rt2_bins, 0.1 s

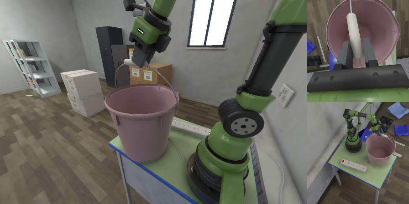R 274 29 1149, 56 -12 -82, 1 -99 15, 25. Camera 50 304 1186, 49 -74 -46, -83 -55 0

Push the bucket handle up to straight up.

0 128 122 128 135 126 129 188
